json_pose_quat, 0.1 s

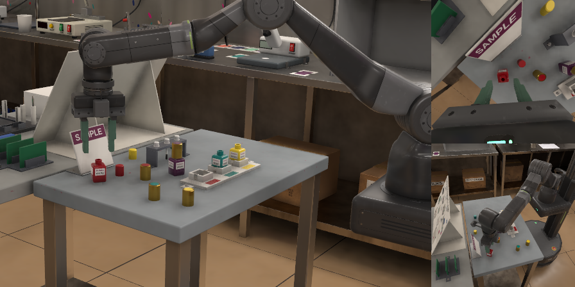R 677 374 881, 0 0 -100, -63 -78 0, 46. Base. Camera -338 1556 1330, 50 -82 -27, -85 -52 4
{"arm": {"position": [0.677, 0.374, 0.881], "rotation": [0.001, 0.943, -0.332, 0.000], "gripper": 0.046}, "base": [0.000, 0.000, 0.000]}

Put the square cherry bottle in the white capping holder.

{"arm": {"position": [0.677, 0.374, 0.868], "rotation": [0.002, 0.946, -0.324, 0.000]}}
